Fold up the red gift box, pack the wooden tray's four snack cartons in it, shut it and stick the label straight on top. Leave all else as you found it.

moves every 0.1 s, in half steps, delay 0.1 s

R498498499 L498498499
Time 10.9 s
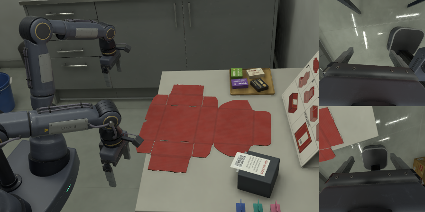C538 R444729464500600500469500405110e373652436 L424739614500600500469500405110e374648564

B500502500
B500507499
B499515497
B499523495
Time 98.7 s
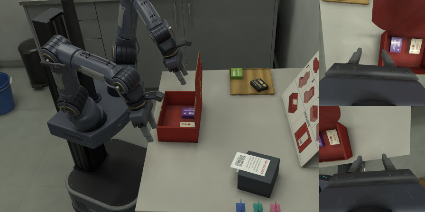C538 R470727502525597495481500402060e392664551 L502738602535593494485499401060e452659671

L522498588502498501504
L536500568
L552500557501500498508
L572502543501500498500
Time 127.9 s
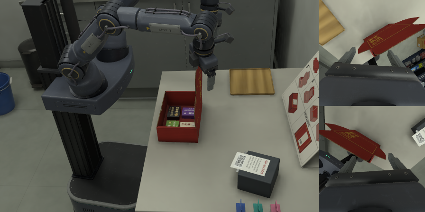C538 R516691529496597524539524411098e446635547 L525691581488597479435476428097e479636652

hold
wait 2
L500498504
hold
hold
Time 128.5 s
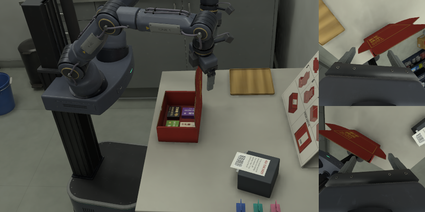C538 R516691529496597524539524411098e446635547 L525691581489597479435477428097e479636652

hold
R499510502 L499510502
R498520503 L497522501
R488522504 L488522504
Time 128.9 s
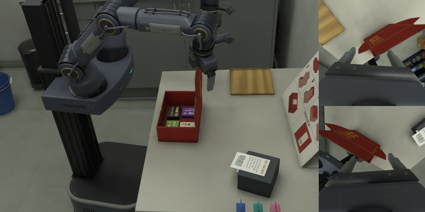C538 R516692529496597524539524411098e446635547 L525692581489597479435477428097e479636653

R478512505 L478512505
R465508507 L467508508
R461512507 L462514510500500500500
R455520508 L457522509
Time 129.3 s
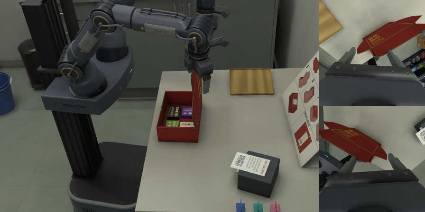C538 R512694530496597525539524411098e443632546 L520694582489597478435476428098e478634655

R453532509 L454532510
R455550508 L454550510
R460562509 L460562509
R468566506 L469566509
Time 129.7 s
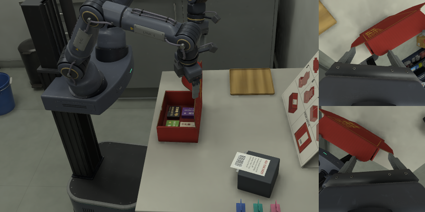C538 R503701531496597525539525411098e436627546 L511701583488597477435475428097e475630660

R479564504 L480566506
R497560501 L498562503
R510546499 L509548501
R504508500 L506508501
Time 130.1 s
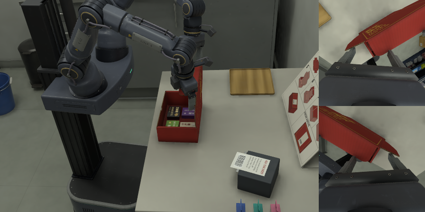C538 R500714532496597525539524411098e435627545 L509714584488597478435476428097e476630660

R493468503 L495468504
R493432503 L493434503
R503422502 L502424501
R517428499 L517430499
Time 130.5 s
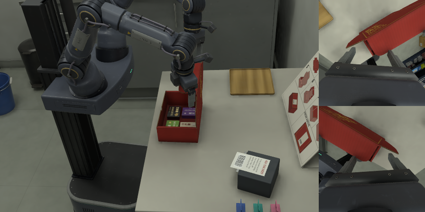C538 R500707532496597524539524411098e433626546 L509707584489597478435476428097e475629660

R524444498 L524444498
R532462498 L531462495
R532478498 L531478495
R520492498 L522492499
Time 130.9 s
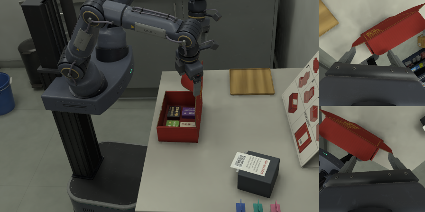C538 R506697531496597524539524411098e435627546 L514697583488597478435476428097e475629659

R507496500
hold
hold
R503520502 L504520500
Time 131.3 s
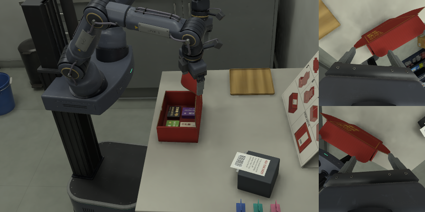C538 R508696530496597524539524411098e438628546 L516696583488597478435476428097e476631658

R506542501500502500500 L507540500
R504548500 L506548501500502500500
R496538502 L499538502
R484526504 L484526504
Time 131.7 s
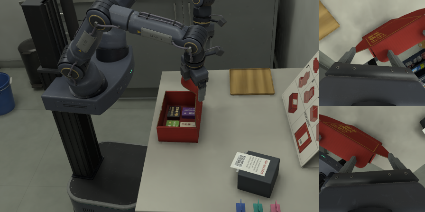C538 R509703530496597524538524411098e440630546 L518703582488597479434476428097e478633657

R473518507 L474516505
R468514506e484486507 L468514506
R471516506 L470516508
R478520505 L477520507
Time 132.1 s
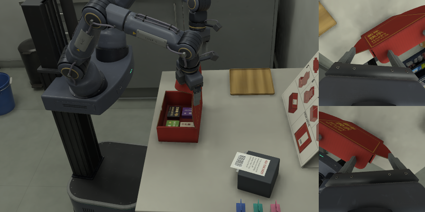C538 R504708531496597525538524411098e437628546 L513708583488597478434476428097e477632658

R485524505 L485524505
R499524502 L501524503
R512522500500502500500 L512522500500498500500
R508514498502510501500 L509516501497490501500
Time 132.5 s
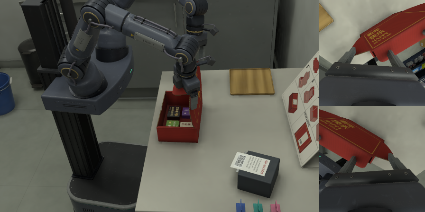C538 R502712531496597525538524411098e436628546 L511712583488597478434476429097e477631659

R497506501503520499493 L498508503497480501494
R487500502507528497500 L487502506493470500500
R484500504509534496486 L484502504491466499486
R484502504509536496500 L485502502488464500500
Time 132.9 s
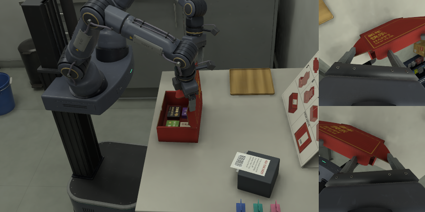C538 R502714531501596529526528407086e436628545 L511714584491596473446472421096e476630660

R484502507512536496491 L486502501488464500485
R487502511514534497500 L487502499487466499500
R487500513515534495489 L484502495484466500489
R490500517518532494500 L486502492481468500500
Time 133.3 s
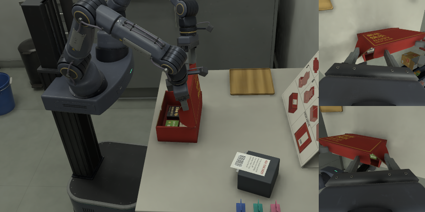C538 R499714533511593536504536407069e430625543 L508714583499593462465464413069e471626664

R491500518521530492488 L487502490477470500488
R495502520527522490500 L489502487472476500500
R499502518528518489494 L494502487471482499494
R500500516527510490500 L496500488472490500500
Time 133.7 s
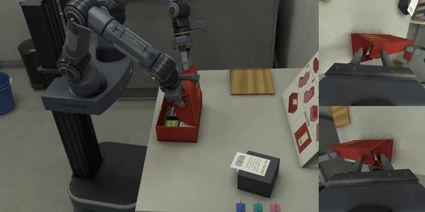C538 R498714536525585547489551414048e425624541 L506714581508585447481449416048e468623669

R502500513520502494500 L499500490478496501500
R501500510514498497500 L500500493487498502500
L498502496495500501500
hold
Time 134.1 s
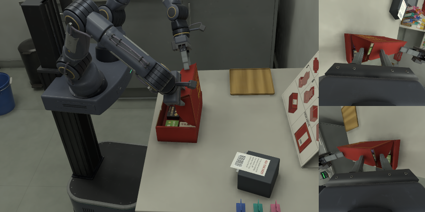C538 R498714537530577556489561422048e424626538 L506714580510577437485439422048e471624674

hold
L498500496503508507503
L500498496502514513508
L501496494496504511500
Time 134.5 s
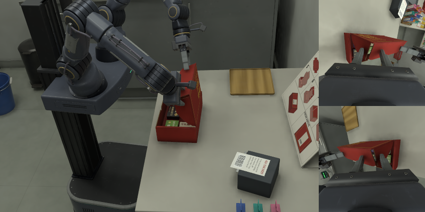C538 R498714537530577556489561422048e424626538 L505714579506578438484439422048e472625675

L503492495487486506509
L501490494486474503500
L503492495492468502508
L506494494502466501500
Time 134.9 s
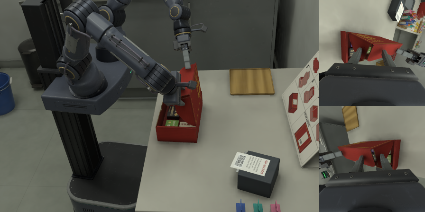C538 R498714537530577557489562422048e424626538 L506713578508574433495433426068e474626677

L506494494511464502504
L508494495510462503500
L508494498505462503500
L509496501505466503500
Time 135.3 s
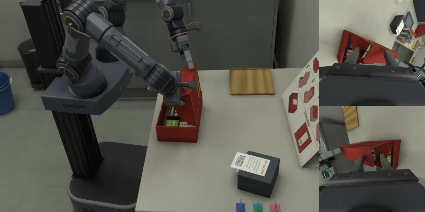C538 R498714537530577557489562422048e424626537 L508712577523577441515437424074e463620666

L508498502510474503500
L504500500514488504500
R499502506500498500503 L501502498516500505500
R491502507505492499500 L494502499509508505500
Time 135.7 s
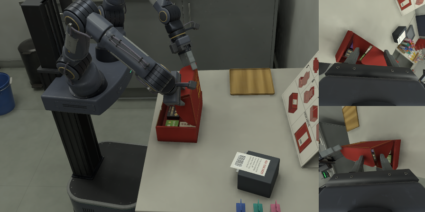C538 R498714537530577557489562422048e424626537 L509713577529582451528444422074e454618656

R483504509514484497510 L485504502499510502500
R473504510520476494500 L476510504493516500500
R465506512523474493505 L469514505490520501500
R461512511516474489500 L464518506486528503500
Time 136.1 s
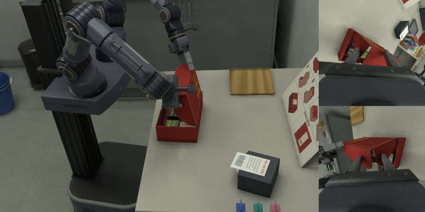C538 R494715538526569568500570428064e425629534 L506713577524582448522443421074e456618658

R458520512509474485504 L456524506485534505500
R458522512501470482500 L458528507486534503500
R459524510496466484500 L459530506490534501500
R462528510486466485500 L464530506495532501500
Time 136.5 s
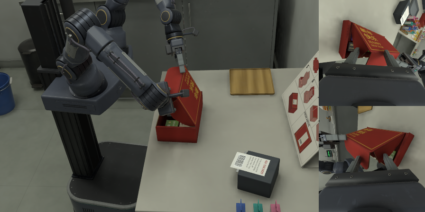C538 R486719539519563575520572434068e425632530 L498717578510576435505435425074e468622671

R467530508479468485500 L468530506497530501500
R469534509474470485500 L470532508500530500500
R473536507472472485503 L472534509500530500500
R473540507467476485500 L473538510502532501500
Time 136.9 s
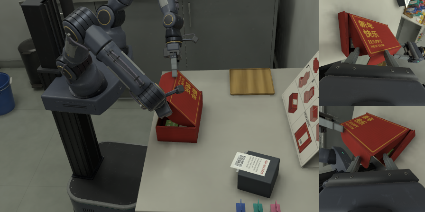C538 R480726540511572568541559431068e424631530 L492723579495574433489433427074e478630678

R475542506467478485504 L475540511503534499500
R481538505472482488500 L479536508505532499500e534538497
R486532503478486494500 L482532506505526499500e527532493
R493518503488492497500 L491520504503516499500e517518491
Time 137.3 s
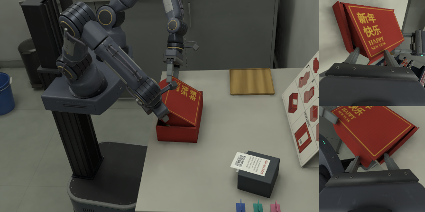C538 R475734541509584553555540427073e421628533 L488730581481575437473434429074e486637679

R498506503 Le508508495
R499500502
hold
hold
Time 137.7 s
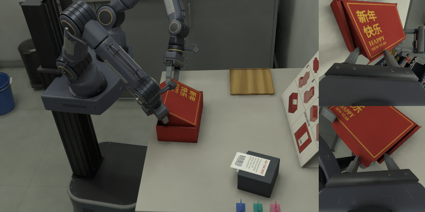C538 R475736541508586551557537427073e422627534 L487732581478576439470435430074e488640678

R494500499504506500500
R488502497510514499500
R486502501514522499500
R488504509519528500500
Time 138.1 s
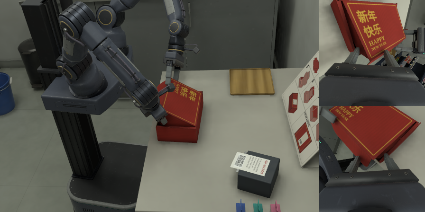C538 R474736540512584554553540425073e421628533 L487732581478576439470435430074e488640678

R493508512519526500500 L497498501500500500500
R496512511514520499500
R497516510
R498520508501504498500
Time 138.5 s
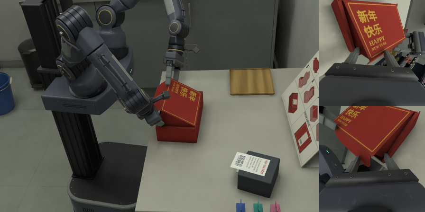C538 R472738542522577560540549423073e419629530 L487732581478576439470435430074e487639678

R500516507497506498500 L499498502501498498500
R503512507492512498500 L499496502507496497500
R505514508488520497503 L500496504510492495500
R507514509483528497503 L499496506514490492500
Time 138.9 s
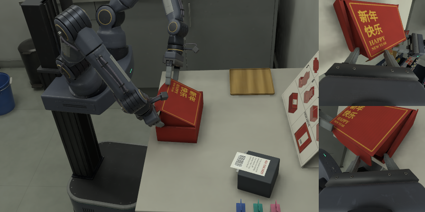C538 R473740542527579556536545419072e418629530 L487732581481578441470438428074e486638677

R507516509480532498500 L498496508517488491500
R507516509482532499500 L499494509520486491500
R508516507484534500500 L501494510522486490500
R508516507487536502500 L498494511522486490500
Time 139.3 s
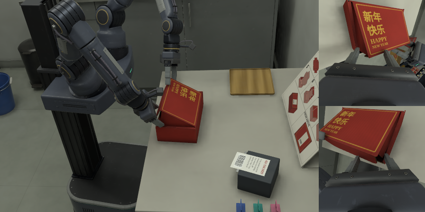C538 R474741543540584537519532407074e413625534 L487731583491586450474449418074e478630669

R508514507489534503500 L497496512522486490500
R506514506491528504500 L494502513522488490500
R500514504491510504500 L489512510527492490500
R494512506492492505500 L485522510532494494500
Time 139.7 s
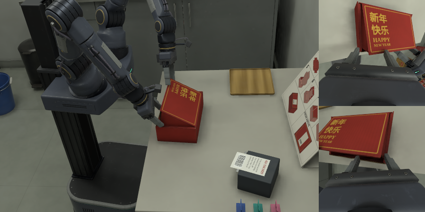C538 R476742543546587520500522402074e411623536 L487730585501593463479464409074e466623660

R488510504497476505500 L486522508529496494500
R487506502501470505500e520502505 L490516505524498496500
R487502499503470507500 L492512505521500496500
R488496497504476505500 L492516505521500496500
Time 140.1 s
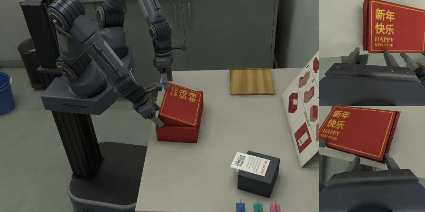C538 R475742544540588524517518403074e413622538 L484734586505598481480483403074e458622649

R487484490 L491522504521498496500
R486472480502496501500 L490530505522498495500
R487464478 L491534504516500496500
R488466481 L493536503510500499500
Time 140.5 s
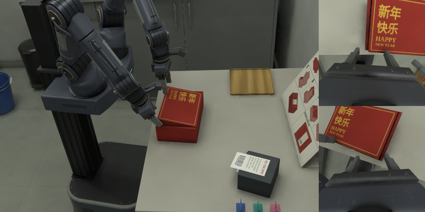C538 R472739541537589528524520405075e412621540 L483738586509600496481497402074e454624640

R490470485 L496534502
R493476489 L496528502
R494484494 L498518503
L498508503
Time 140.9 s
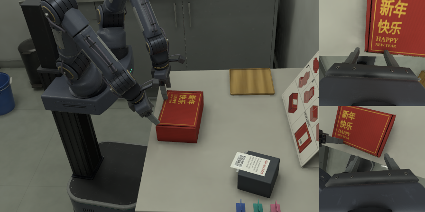C538 R470733537537589528524520405075e407618542 L482745586508600498481500402074e454628634

L499502502
hold
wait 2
R507500485505506496496 L503478502
R515500472512514496492 L510454499
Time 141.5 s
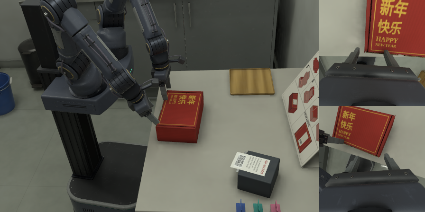C538 R470733537537589528524520405075e407618542 L482745586508600498481500402073e455628634

R521500457519522492500 L514442492500500500497
R524500452522528490492 L515446483500500500493
R525500450525530489500 L521454473501500503500
R528502449525528489496 L526460460501500503489
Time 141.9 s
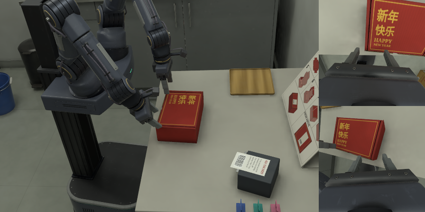C538 R474733529545583533512530406062e410621537 L485735584508600498481500402071e454625638

R531502453525528489500 L531470453501500503500
R531502456525528489496 L528476449501502503493
R530500458525528489500 L528478449500502504500
R533502457525528489497 L529478448500500504494
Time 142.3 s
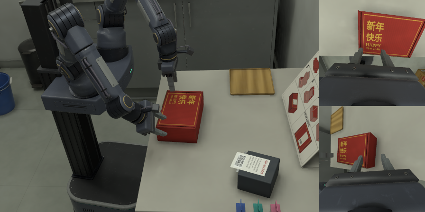C538 R481734519557573537496547412054e413628530 L491729575506600499481500402053e457629635

R535502461525528489500 L531478449500500504500
R536504463525528489496 L529478448501502503493
R536504463525530489500 L531478449501502503500
R538504464525530489497 L528478449501500503495
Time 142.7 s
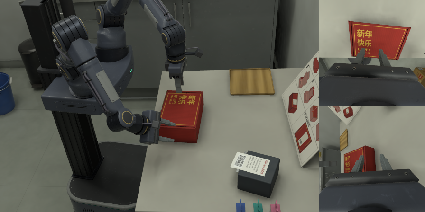C538 R488735510569562536484563424047e416635523 L497724564503600499480500402040e461636628

R539504465525528489500 L526480453500500504500
R541504466523528488497 L523482458
R541506466523528488500 L514490476
R540506468523528488497 L504494493500500500500
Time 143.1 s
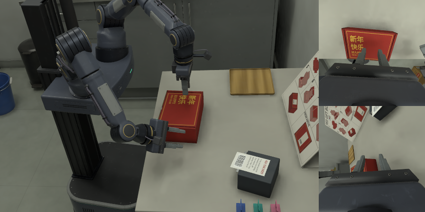C538 R496736502581550531475577441041e418642517 L503720554500600500480500402035e464647621

R542506469526530488500
R542506469525528489497
R544506470525528489500
R544506470525528489497
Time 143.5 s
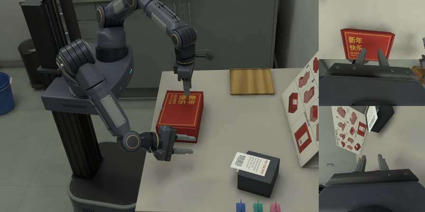C538 R505738496589539522472588461035e420650512 L504720552500600500480500402035e465649620

R544508470523530488500e520538486
R544508470523530488497
R543508475523530488500
R543508472525530489500
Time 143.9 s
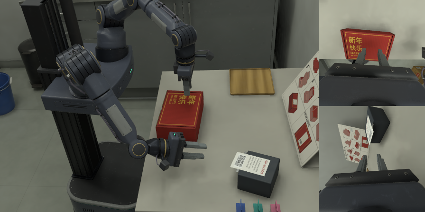C538 R514740489595529510473595482029e423657509 L504720552500600500480500402035e465649620

R539508474522528490500
R538506476520526491497
R526506483514520492500
R519502488510514495500
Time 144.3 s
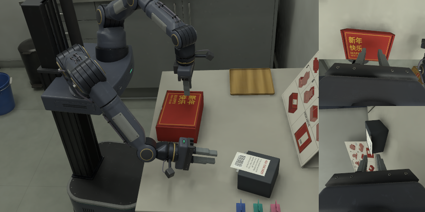C538 R523742483597522495478598503026e426664507 L504720552500600500480500402035e464649620

R508500495
hold
R498498503500500500500
hold
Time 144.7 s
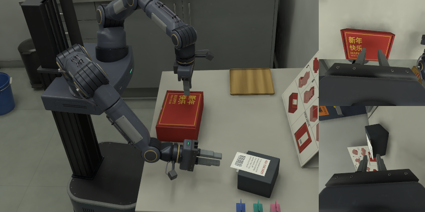C538 R526743482597520490481598510026e427667507 L504720552500600500480500402035e464649620

R502498501
R523502500
R545506499
R549508499
R540506499
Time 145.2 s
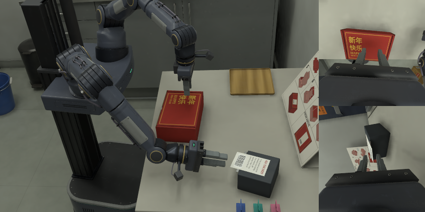C538 R530744481597520490481598510026e430669507 L504720552500600500480500402035e464649620

R534504497500502500500
R529502499
R518502501
hold
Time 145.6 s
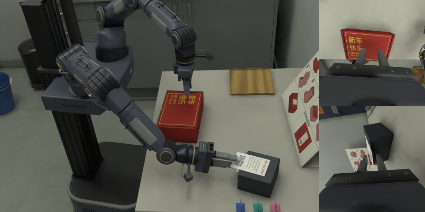C538 R539745480597520489481598510026e435674509 L504720552500600500480500402035e464649620

R499498502
R497498501500500500474
hold
hold
R498496503
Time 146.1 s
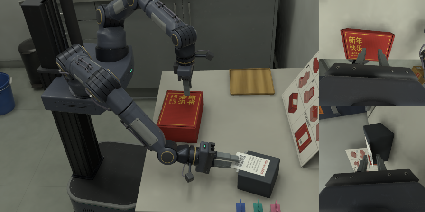C538 R539746480597520489481598510026e435674509 L504720552500600500480500402035e464649620

hold
hold
R498510503
hold
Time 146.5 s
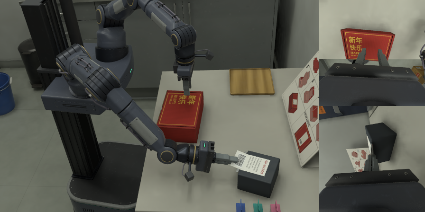C538 R539744480598519489482598509000e435674509 L503720553500600500480500402035e464649620

R498508503
R498496503
R498484503
R498472503
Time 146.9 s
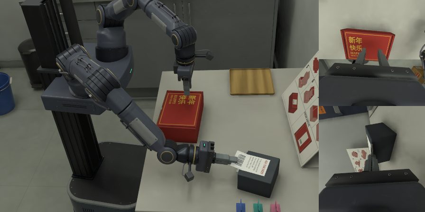C538 R539744480598519489482598509000e435674509 L504720552500600500480500402035e465649619

R497460505
R495452504
R496442502
R495440504
